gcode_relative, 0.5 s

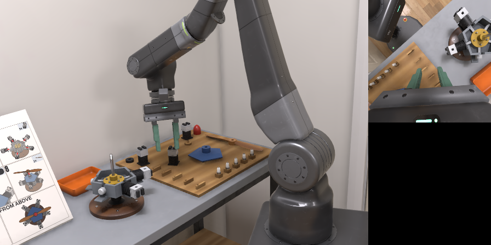R 433 -127 936, -12 23 -97, 86 50 1, 40. Base. Camera -26 988 1424, 32 -89 -33, -94 -32 -6

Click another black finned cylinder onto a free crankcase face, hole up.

G91 G1 X27.1 Y-112.7 Z-16.5 A25.1 B12.9 C-16.5 S40.4
